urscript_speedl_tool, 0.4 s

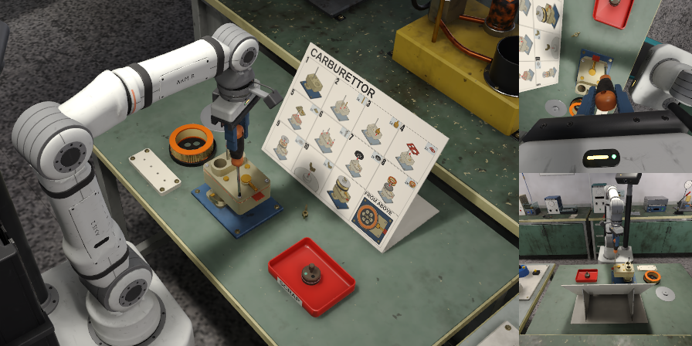R -47 1012 1036, 0 100 -2, -49 -1 -87, 32. Base. Camera 1292, 0 73 68, 100 0 0

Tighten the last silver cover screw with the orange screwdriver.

speedl(in_tool([0.001, -0.002, 0.000, 0.00, -0.01, 2.16]), a=5)
rq_move(255)
set_base([0.000, 0.000, 0.000])
